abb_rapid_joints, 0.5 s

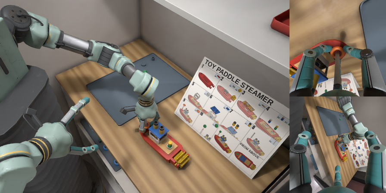R joints 50 43 -38 136 -112 79 -137, 369 -37 326, 7 84 -53, 96 8 26, 142, tips 0 -82 147, 71 41 147, -71 41 147. L joints 48 30 -51 91 100 -129 58, 510 201 55, -2 0 -100, -84 55 2, 35, tips 0 25 147, 23 -13 146, -21 -13 147. Torso joints 485. Base. Camera 660 -371 881, -17 65 -74, 97 25 -1
T_ROB_R: MoveAbsJ [49.7,43.4,-37.8,136.1,-111.8,79.3,-137.1], vmax, fine, tool0;
T_ROB_R: g_MoveTo 142.1;
T_ROB_R: Set_thumb [0.0,-81.8,146.7];
T_ROB_R: Set_index [70.7,40.8,146.7];
T_ROB_R: Set_middle [-70.7,40.8,146.7];
T_ROB_L: MoveAbsJ [47.7,29.7,-51.4,90.9,100.2,-128.8,57.8], vmax, fine, tool0;
T_ROB_L: g_MoveTo 34.5;
T_ROB_L: Set_thumb [0.0,25.0,146.5];
T_ROB_L: Set_index [22.6,-12.5,146.2];
T_ROB_L: Set_middle [-21.5,-12.8,147.1];
Set_torso [485.5];
Set_base [0.0,0.0,0.0];

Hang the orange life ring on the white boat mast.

T_ROB_R: MoveAbsJ [49.8,43.4,-37.8,136.0,-111.7,79.3,-137.2], vmax, fine, tool0;
T_ROB_L: MoveAbsJ [46.9,29.4,-50.9,90.4,98.8,-128.1,56.7], vmax, fine, tool0;
T_ROB_L: g_MoveTo 19.4;
T_ROB_L: Set_thumb [0.0,20.1,144.8];
T_ROB_L: Set_index [15.8,-8.2,143.4];
T_ROB_L: Set_middle [-15.1,-8.5,143.8];
Set_base [0.1,-0.1,0.0];
